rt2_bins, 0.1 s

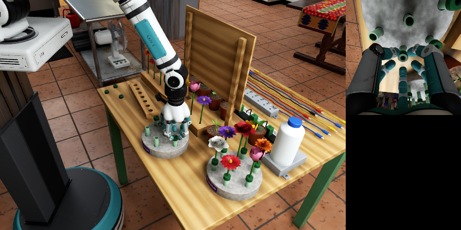R 623 -72 906, 0 0 -100, 99 -13 0, 35, tips 0 -25 147, 24 -7 146, 15 21 147, -16 20 146, -24 -9 146. Base. Camera 669 -820 1578, -6 79 -61, 100 8 1

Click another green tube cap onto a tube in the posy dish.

0 121 137 135 128 127 132 192 128 128 128 128 128 128 128 128 128 128 128 128 128 128 128 128 128 128
